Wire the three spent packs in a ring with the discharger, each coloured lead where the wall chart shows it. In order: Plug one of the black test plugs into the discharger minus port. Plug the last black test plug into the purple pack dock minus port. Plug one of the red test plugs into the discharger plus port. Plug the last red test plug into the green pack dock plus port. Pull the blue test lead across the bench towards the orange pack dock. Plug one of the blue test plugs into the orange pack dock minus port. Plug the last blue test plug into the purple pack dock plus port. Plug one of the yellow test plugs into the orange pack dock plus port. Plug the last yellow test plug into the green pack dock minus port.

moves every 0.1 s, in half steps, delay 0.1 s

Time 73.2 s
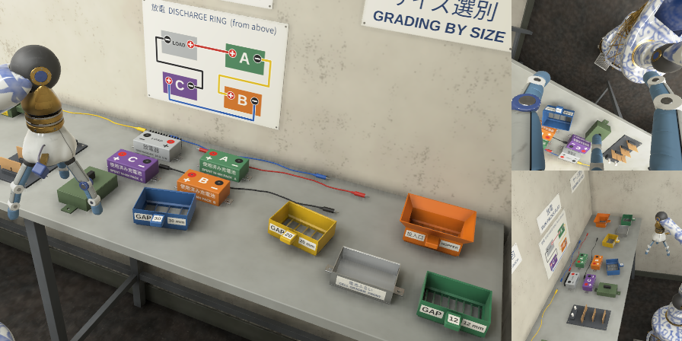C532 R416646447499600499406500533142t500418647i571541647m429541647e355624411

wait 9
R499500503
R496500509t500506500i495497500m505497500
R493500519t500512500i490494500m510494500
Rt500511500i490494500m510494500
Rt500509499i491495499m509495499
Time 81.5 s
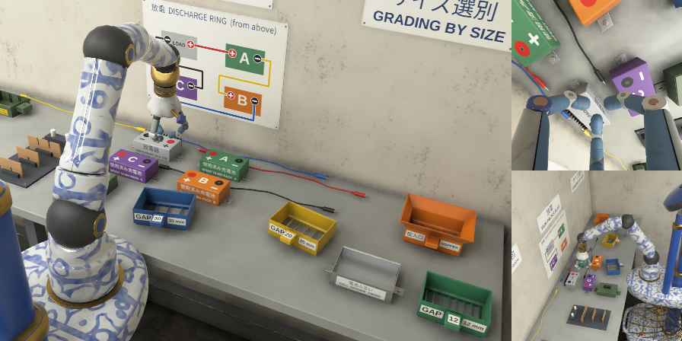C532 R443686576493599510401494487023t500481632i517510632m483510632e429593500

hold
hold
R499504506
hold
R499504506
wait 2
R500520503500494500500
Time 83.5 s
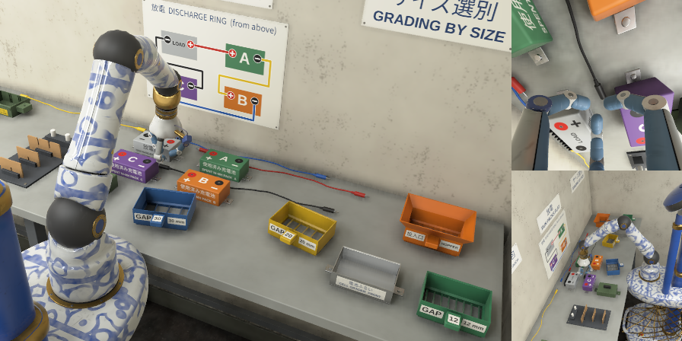C532 R443701576492599511405496469023t500481632i517510632m483510632e433596504

R501540504496500501500
R500538503
R500522503498500501500
hold
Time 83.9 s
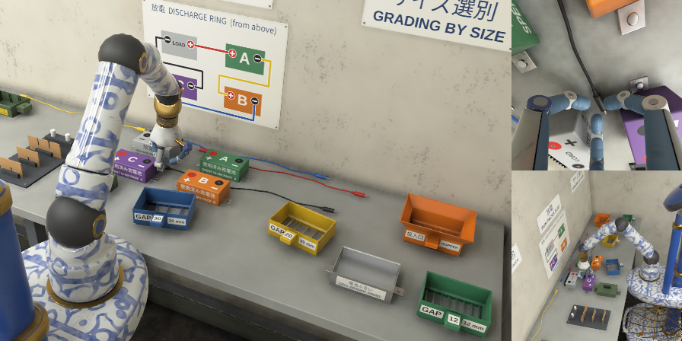C532 R443709576491599509405494469023t500481632i517510632m483510632e434600508

R498504504
hold
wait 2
R500504503
R500508503
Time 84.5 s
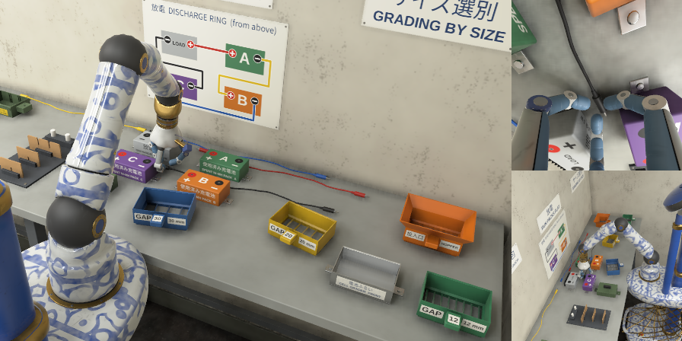C532 R443709576491599508405494469023t500481632i517510632m483510632e434600509

R500510503499498498500
R501512504
R501510504
R500510503
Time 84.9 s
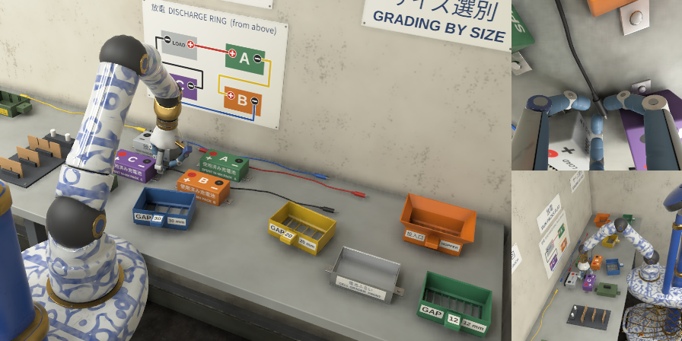C532 R443711576491599508405494468023t500481632i517510632m483510632e434601509

hold
R498508504
R498510504i500500501
R500502503
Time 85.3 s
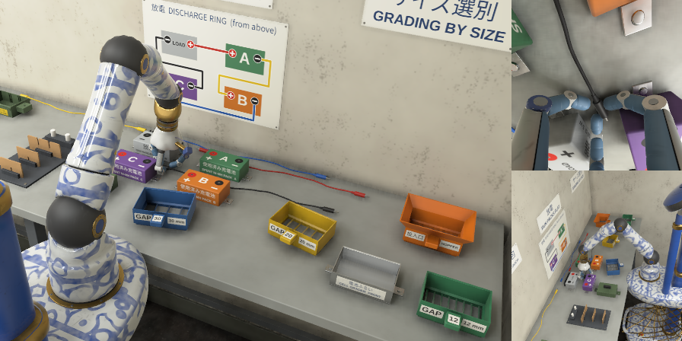C532 R443712576491599508405494468023t500481632i517510632m483510632e434601510

Rt500500501m500500501
hold
R498504504
hold
hold
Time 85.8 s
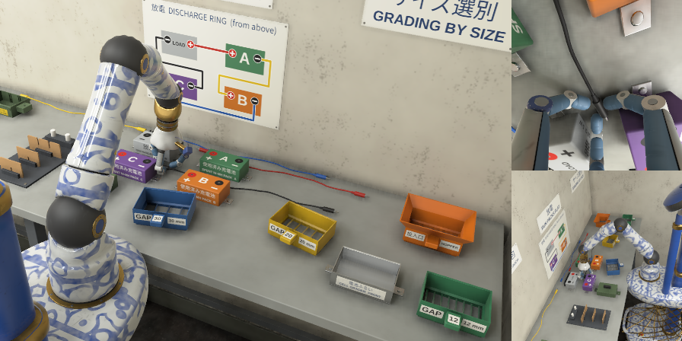C532 R443711576491599508405494468023t500481633i516510633m483510633e434601509

R500506503t500503500i497499500m503498500
Rt500505500i496498500m505497500
Rt500505500i496498500
Rt500499500i501500500m505497499
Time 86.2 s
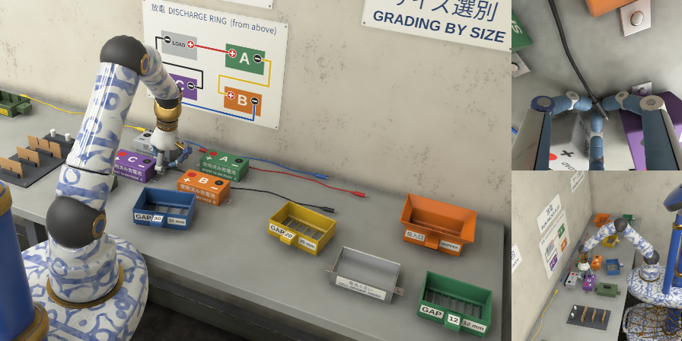C532 R443711575491599508405494468017t500484633i515509633m485508633e434601509

R499508506m506497499
hold
R500506503m506498499
Rm506498499
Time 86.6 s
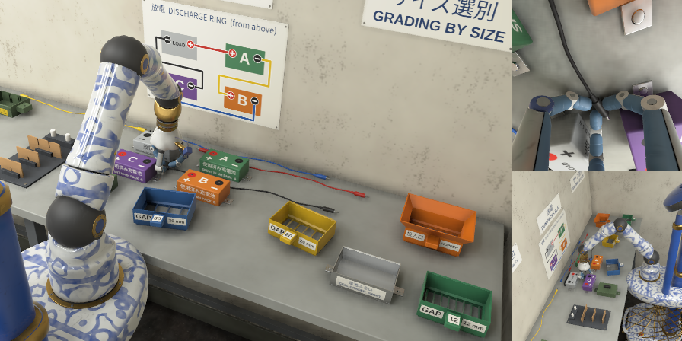C532 R443712576491599508405494468015t500483632i516509632m489505633e434601510

R500506503t500501500i499500500m503500498
Rt500503498i496498498m505499496
Ri495498498m505498496
hold
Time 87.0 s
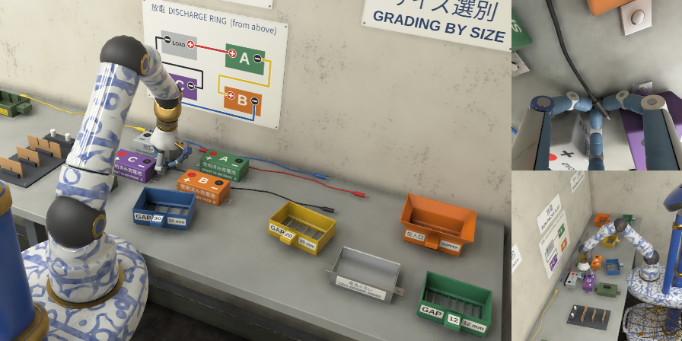C532 R443712576491599508405494468013t500485632i516508632m491504632e434601510

hold
hold
hold
R500500503t500504498i492496496m508498494
R500492503t500509495i486493491m514494489
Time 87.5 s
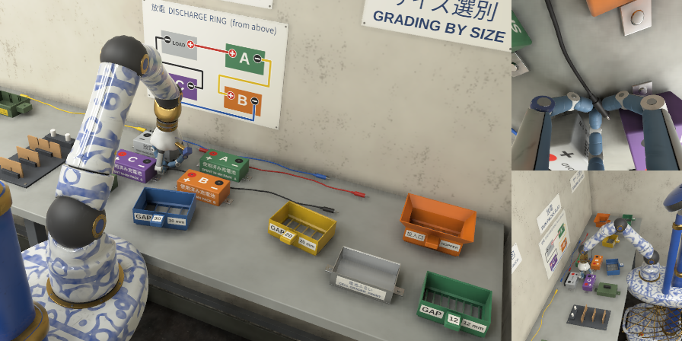C532 R443712576491599508405494468012t500485631i516508631m491503632e434601510

R498486504t500510494i484491488m516493487
R499480506t500509495i483491488m516495488
R499472506t500509495i483490488
R500466503
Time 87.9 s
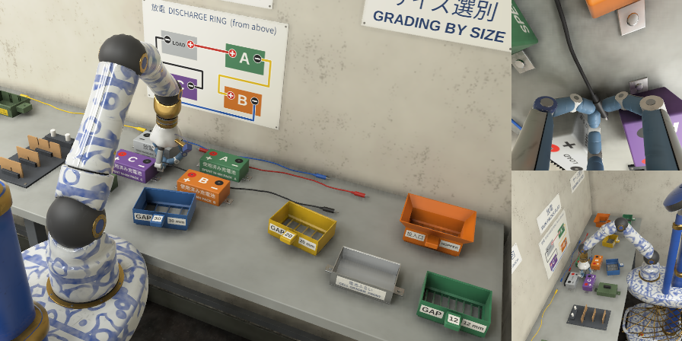C532 R443708576491599508405494468007t500489629i514509631m493499630e434600508

R500466503t500507496i487490491m514497490
R500468503t500505497i490491493m511499492
R498482504
R498494504i490491493
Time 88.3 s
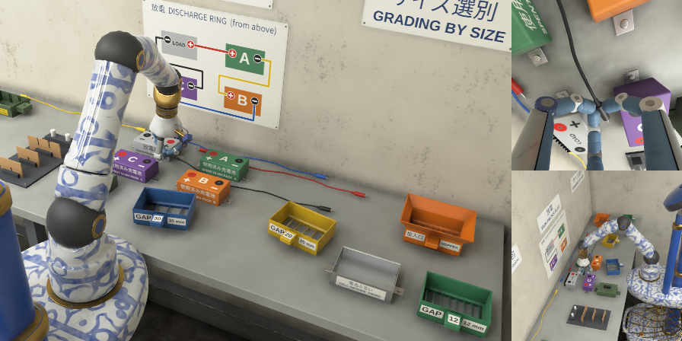C532 R443700576491599508405494468006t500489630i513509631m493499631e433597505

hold
Ri490491493m512499491
hold
hold
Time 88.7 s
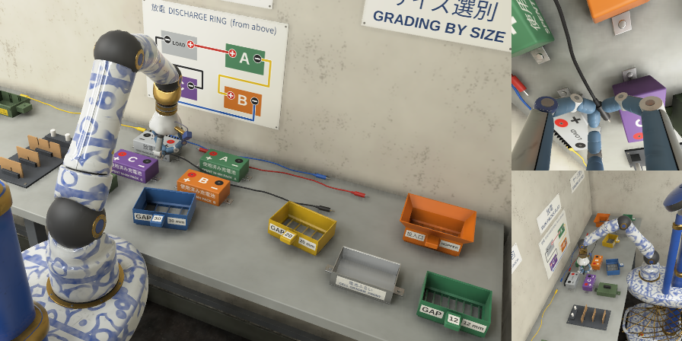C532 R443699576491599508405494468006t500489630i513509631m493499631e433597504

Ri490491493
Rm512500491
Ri491490493
hold
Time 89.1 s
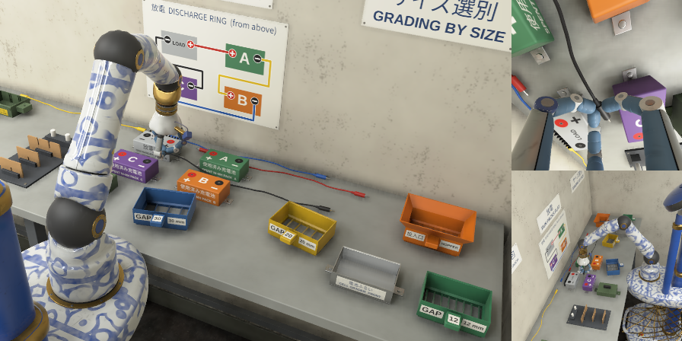C532 R443699576491599508405494468007t500489630i513509631m493499631e433597504

hold
hold
Rm513500491
hold
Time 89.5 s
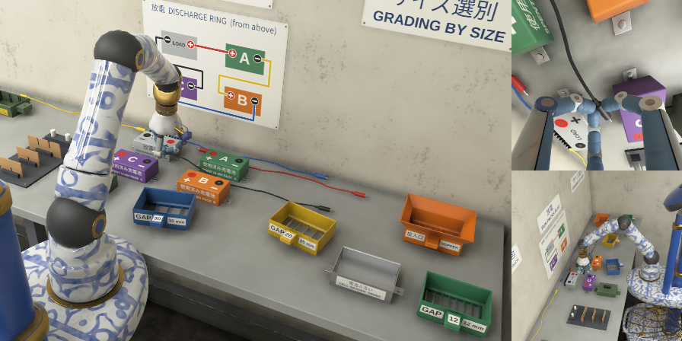C532 R443699576491599508405494468007t500489630i514508631m493499631e433597504

hold
hold
hold
hold
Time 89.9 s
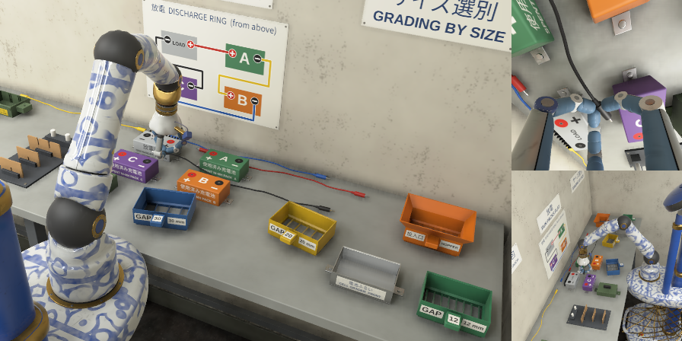C532 R443699576491599508405494468007t500489630i514508631m493499631e433597504

R497484509500498493500
R494464516500496483500
R487454531501492470500m513500490
R479452546500488458500
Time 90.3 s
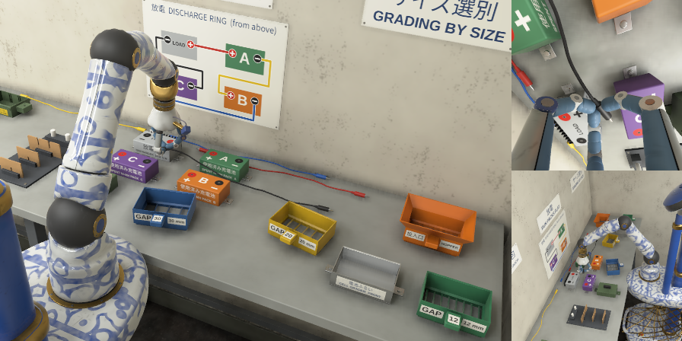C532 R443695577497600508406500467007t500489630i514508631m493499631e430596504

R476456556498486452500t500506496i488490492m515499489
R475462562497486451500t500508495i487490491m516498487
R474468564496486452500t500509494i485489489m518497485
R474474564495488450500
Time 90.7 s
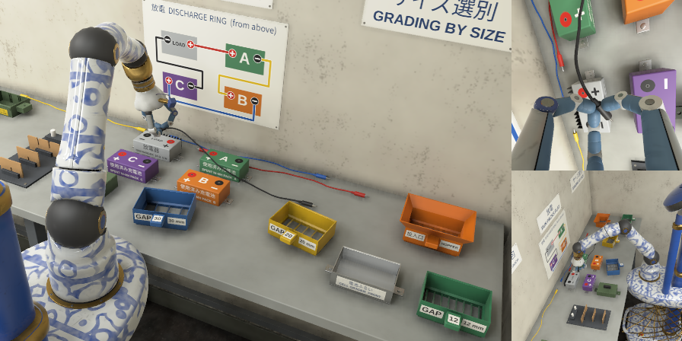C532 R439685587528596509414529458007t500489630i514508631m493499631e419598508

R474482564495488450500
R474494564495488450500
R478524559494490456500
R479550551494492463500
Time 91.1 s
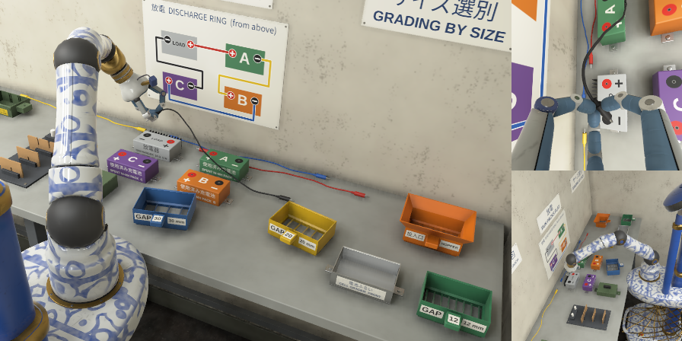C532 R435680598555583510431552450006t500490630i514508631m493499631e406609519

R488554532496494476500
R496544515
R500530507500500497500t500507495i488490491m516498487
R497520507t500505497i491491494m514500490
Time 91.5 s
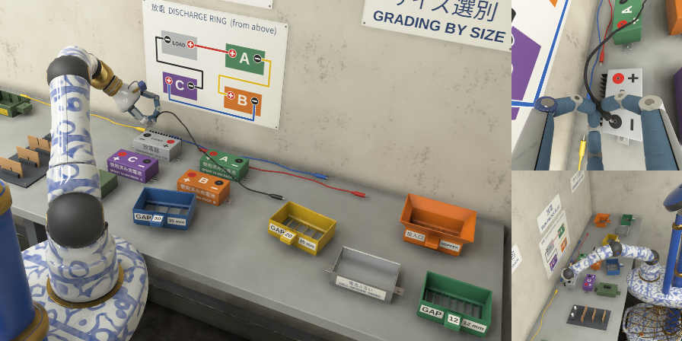C532 R433689606572569510447564445006t500490630i514508631m493499631e399621526

R497512507
hold
R499504506m514500489
Ri490492493
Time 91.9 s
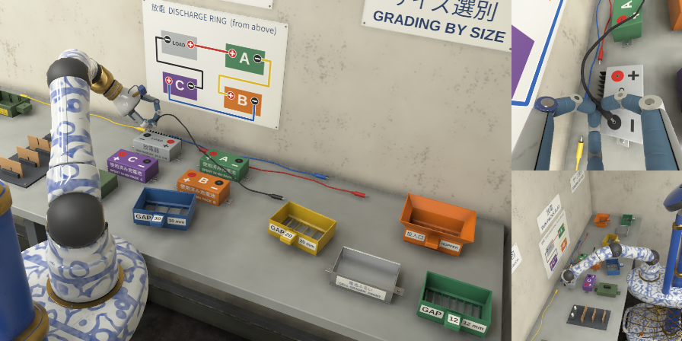C532 R433691606572568510447564445007t500489630i515507632m493499631e399622527

hold
hold
hold
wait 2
R499504508
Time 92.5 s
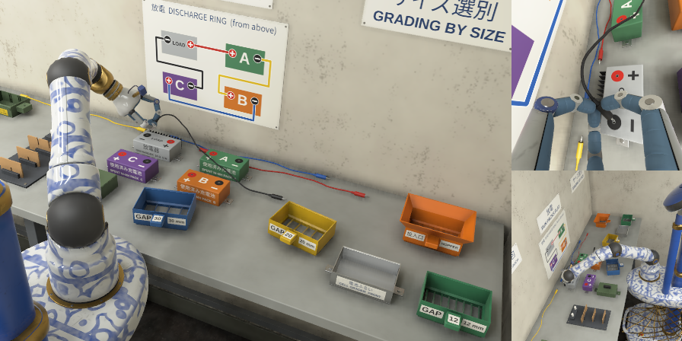C532 R433691606572568510447564445007t500489630i515507632m493499631e399622527

hold
hold
hold
hold
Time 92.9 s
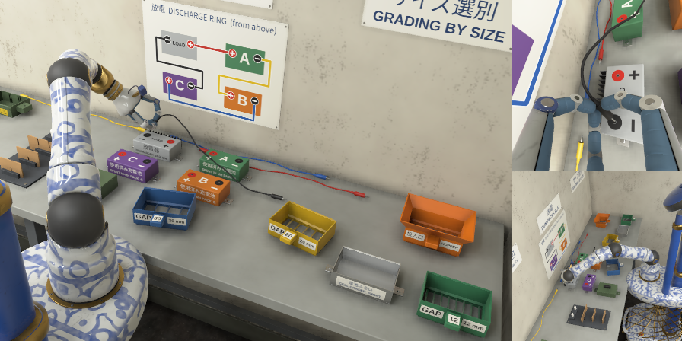C532 R433691606572568510447564445007t500489630i515507632m493499631e399622527

Ri489493494
R499502506
R505502507
R507502507
hold
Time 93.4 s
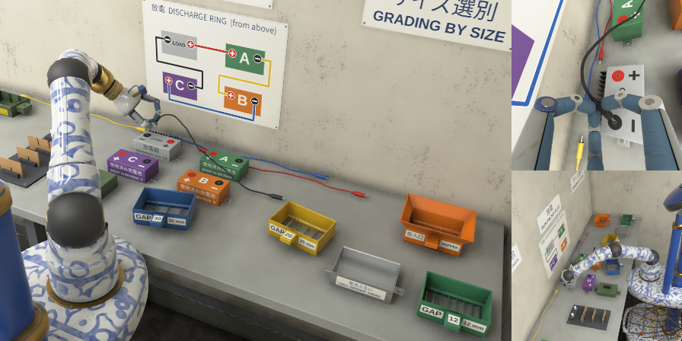C532 R433691606572568510447564445007t500490630i515507632m493500631e399622527

hold
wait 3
R497504507
R496508508
R496510508
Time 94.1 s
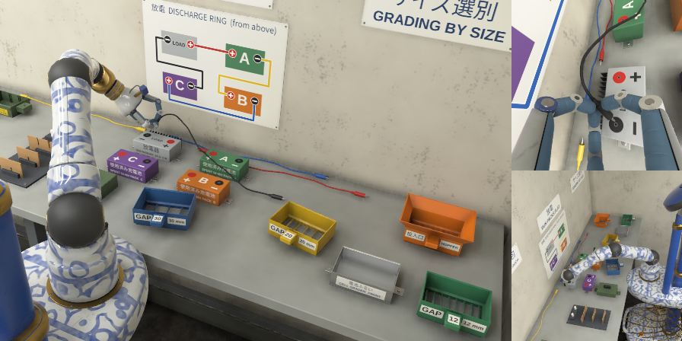C532 R434691606572568510447564445007t500490630i515507632m493500631e399622527

R496510508
R494512509
R494512509
R494510509m514499488
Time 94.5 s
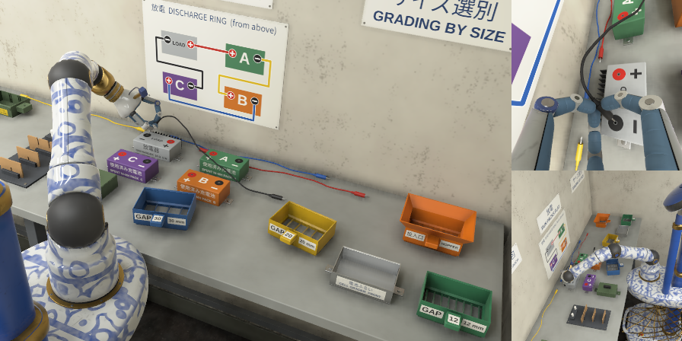C532 R433693607572568510447564445007t500490630i515507632m493500631e399623528

R496510508
R497510507
R499508506
R499506506
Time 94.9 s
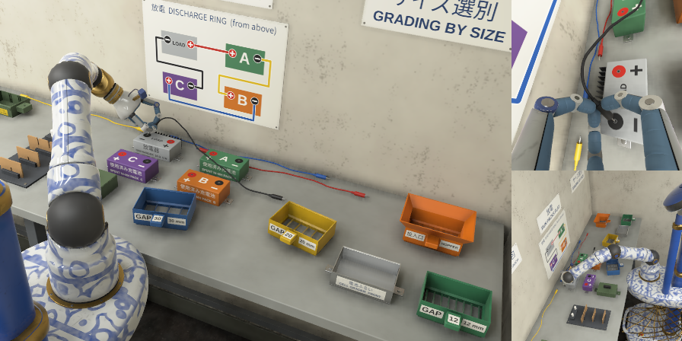C532 R432695607572568510447564445007t500490630i515507632m493500631e398625529

R497506507
R499508508i489494494
R499508508
R498504504
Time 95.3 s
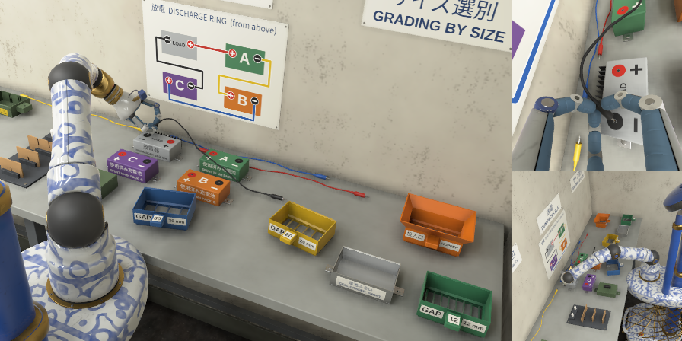C532 R432695607572568510447564445007t500489630i515507632m494500631e398625529

R498502504t500505496
hold
hold
hold
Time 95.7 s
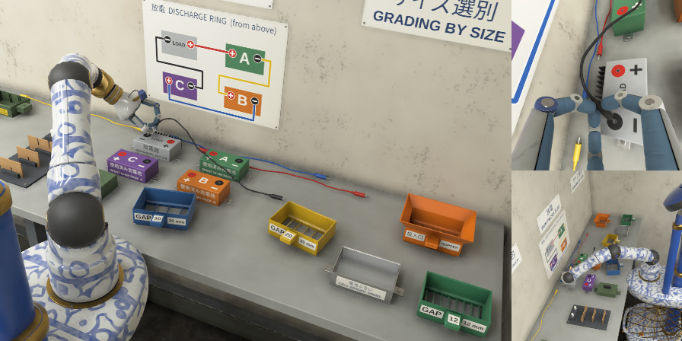C532 R432695607572568510447564445007t500490630i515507632m493500631e398625529

hold
R499506508
R497508507
R495506506i488494493m515498487
R489502505t500507495i486493492m516498486
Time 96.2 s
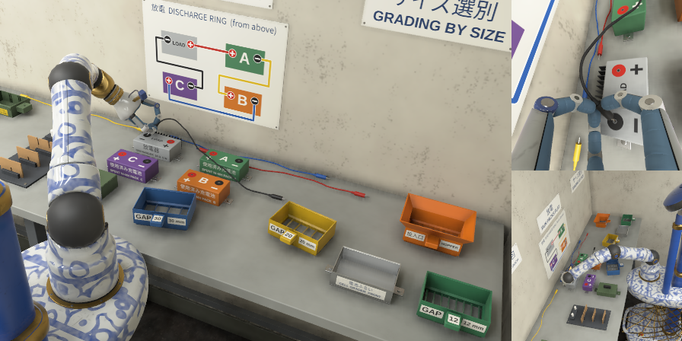C532 R432696607572568510447564445007t500489630i515507632m494500631e398625529

R482498503504498502500t500508494i484492490m517497484
R477498502508498501500t500509493m518496483
R473498499511500502500t500509494i483492489
R472500498511500505500
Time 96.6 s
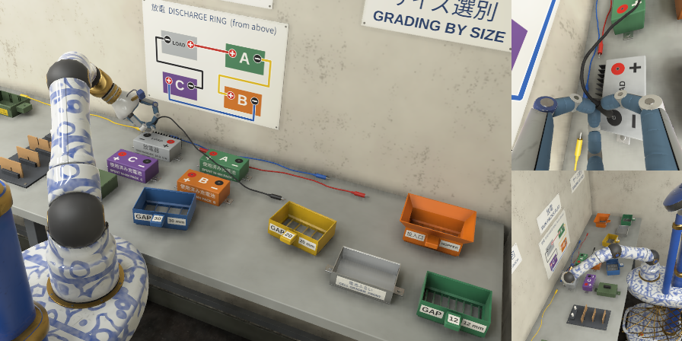C532 R431694607572569513447566447007t500489630i516506632m494499631e397623527

R476502497511500505500m517497484
R482504498508500504500i481494488
R487504502505500504500
hold
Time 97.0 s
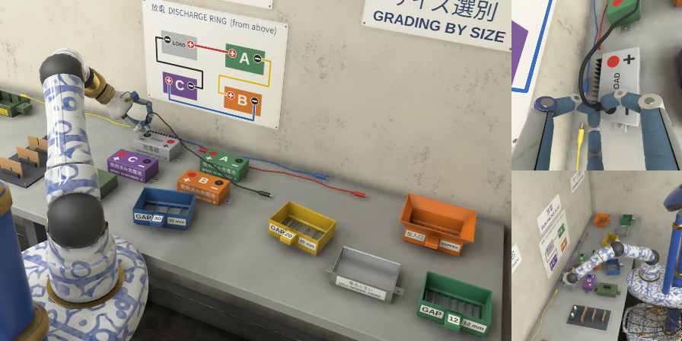C532 R427693606570569518445568451007t500489630i517505633m494499630e396619524

Ri480494487
R496506505m517497485
hold
hold
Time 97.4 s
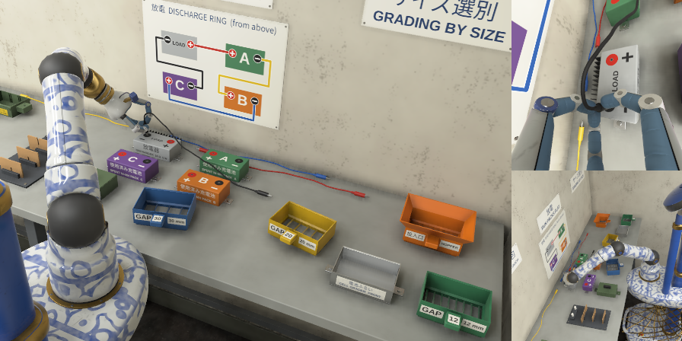C532 R426693605569570519444568452007t500490630i517505633m494499630e396618524

Ri480495487
hold
hold
R499506506
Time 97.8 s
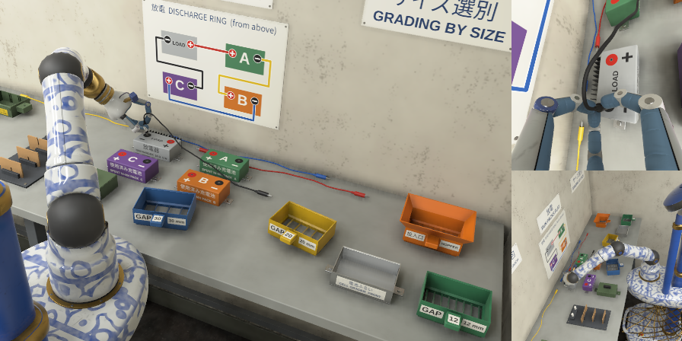C532 R426693605569570519444568452007t500490630i517506633m494499630e396618524

R499508506
R499510506
R497514507i480495486
R497516507i480495487m515496488
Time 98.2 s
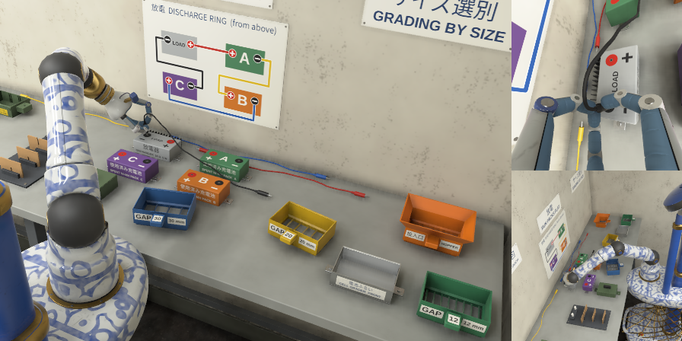C532 R426693605569570519444568452007t500490630i516506633m494499630e396618524

R497518507
R497518507
R497516507i480496487m514496488
hold
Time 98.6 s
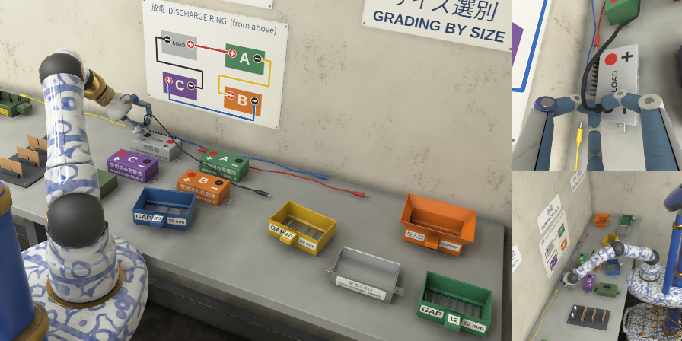C532 R426695605569570519444568452007t500489630i516506632m494499630e396618524

hold
R497506507m514496489
hold
R497506507
Ri479496487
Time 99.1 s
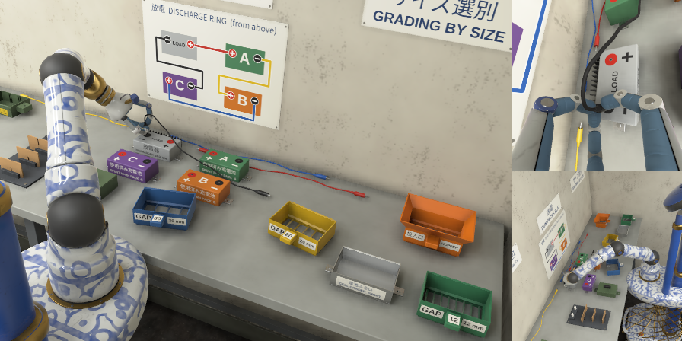C532 R426694605569570519444568452007t500489630i516506632m494499630e396618524

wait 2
Rt500509494i479496486m515495488
R496510505t500514489i473492477m521491480
R498514504t500515489i472491476m521491479
R499516506
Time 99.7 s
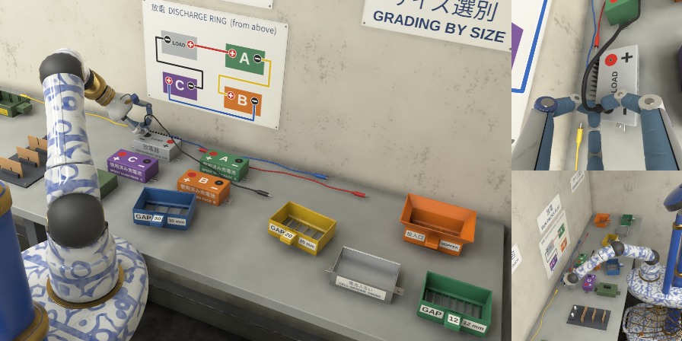C532 R427695605569570519444568452006t500490630i515506632m494499630e396618524

R499518508
R499522508
R499524508
R499526508t500515489i474488477m522492478
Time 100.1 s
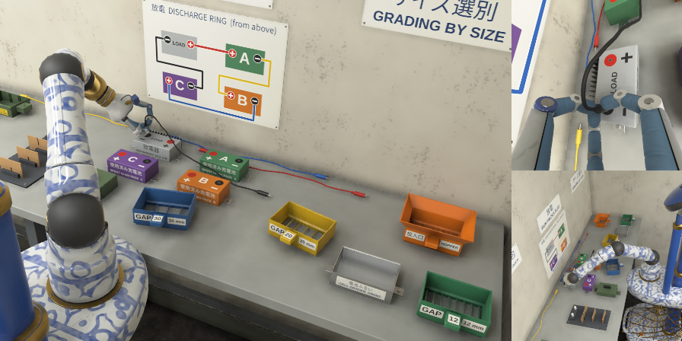C532 R427695605569570519444568452006t500490629i515505632m494499630e396618524

R499528508
R499528508
R499526506i474491479
R499524506
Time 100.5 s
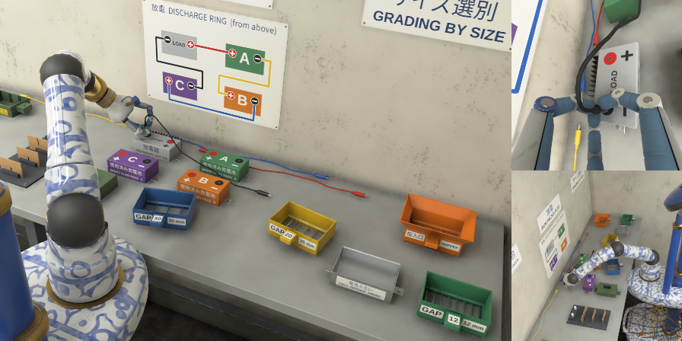C532 R427696605569570519444568452006t500489629i516502629m494499630e396619525

hold
Ri474493482
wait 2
R498514504t500510493i483494489m516494486
R496508505t500502498i495498498m504498497
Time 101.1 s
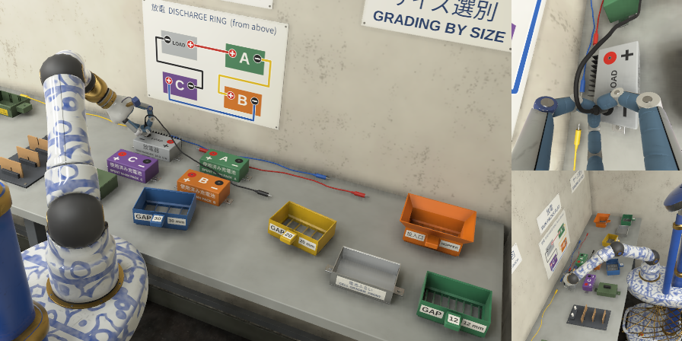C532 R427697605569570519444568453006t500489629i516500628m494499630e396619525

R496506505498500504500t500499500i499500500m500501500
R498502504496500512500t500499500i500501500m499501500
R501498502490500531500t500499500i500501500m499502500
R503492500485500549500t500498499i500501499m499502499
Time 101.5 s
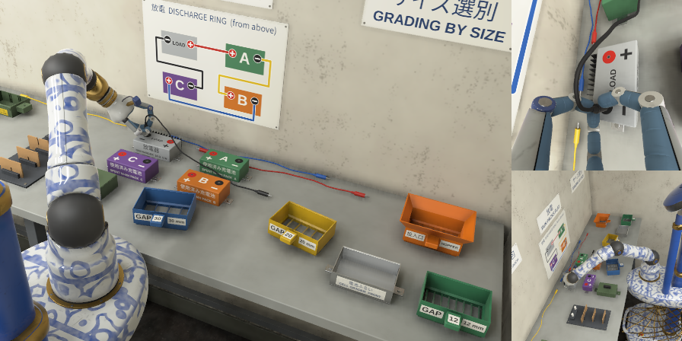C532 R427697605565573518441564451010t500487630i518501630m492499631e398618524

R503488500483500563500t500494501i503505500m493506500
R501484502483500570500t500492502i504508502m489510501
R501488502482500569500t500495502i502508503m489511501
R502494503485500559500i499505502m495506501
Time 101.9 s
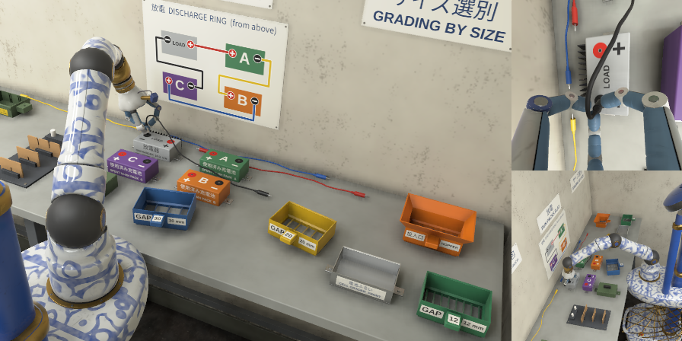C532 R426695604535593509423534446017t500483630i519504629m488503631e415614525

R502500506491500536500t500500501i497502501m500502501
R501502504496500515500
R498504504
hold
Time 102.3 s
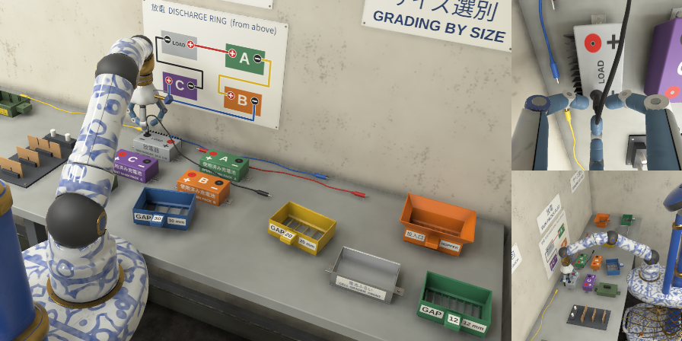C532 R425693603501600500417501445026t500479632i519510632m481510632e426617526

hold
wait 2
R502504506
hold
R499504506
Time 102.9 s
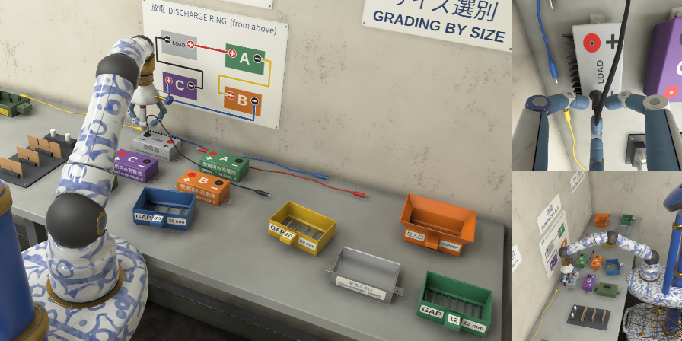C532 R425693603500600500416500445026t500479633i518510632m482510633e426618526

hold
hold
R501494504t500503500i498499501m502499500
R501488504t500505500i496498501m504498500
R499492506m504498500
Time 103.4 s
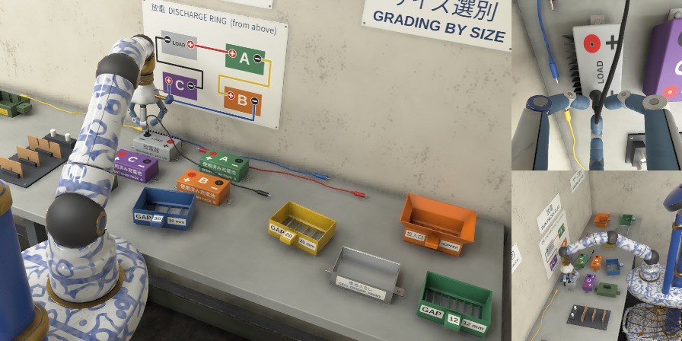C532 R426692603500600500416500445023t500481633i517510633m483510633e426617526

Rt500504500i495497500m504498500
Rt500504500i495497500m504498500
Rt500504500i495497500m504497500
Rt500504500i495497500m504497500
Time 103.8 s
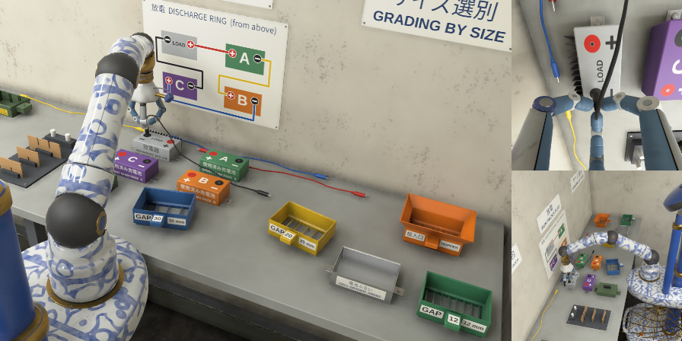C532 R425691603500600500416500445013t500486633i512507633m487508633e426617526

Rt500504500i495497499m505497500
Rt500504500i495497499m505498500
Rt500499500i499500500m505498500
Rt500508494i488493491m512494491
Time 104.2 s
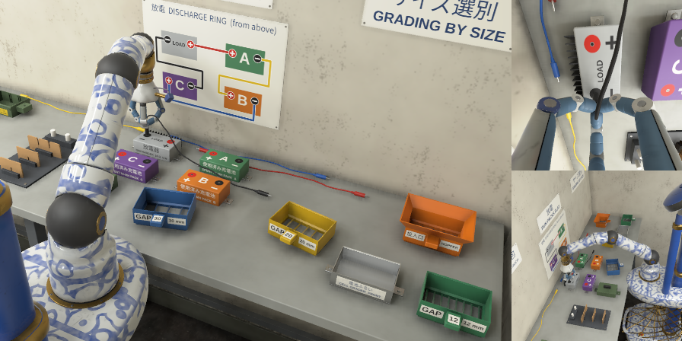C532 R425691603500600500416500445003t500490633i508504634m491505634e426617526

Rt500517487i479488479m521488479
Rt500517487i478488478m521488478
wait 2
R499508506
R499514506
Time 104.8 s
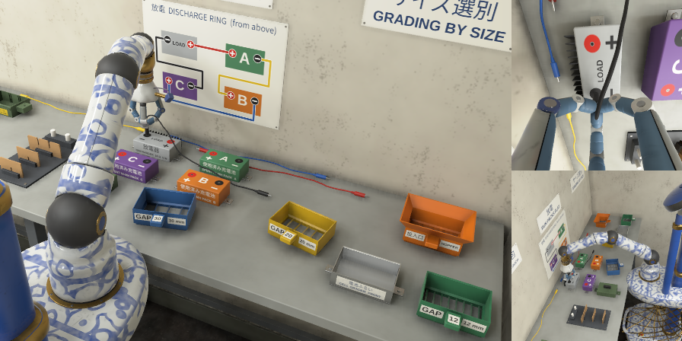C532 R425691603500600500416500445002t500491632i507504633m492504633e426617526

R499520506t500517486i477487476m522487476
R499526506t500519484i475485473m524486473
R500528507t500521482i473484469m526485469
R500530507t500522481i472484467m527484468
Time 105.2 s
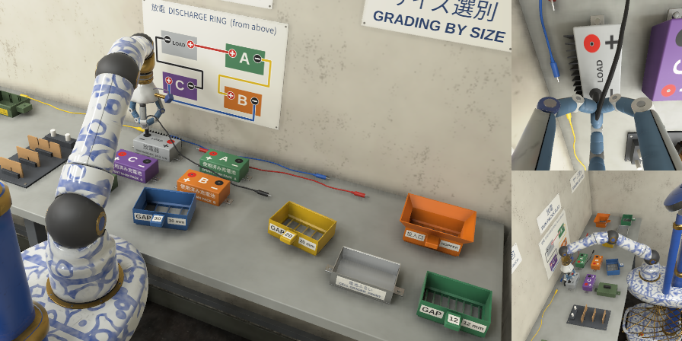C532 R425692603500600501416501445002t500491632i507504633m492505633e426617526

R500530507
R501526504
R501530504
R501532504
hold
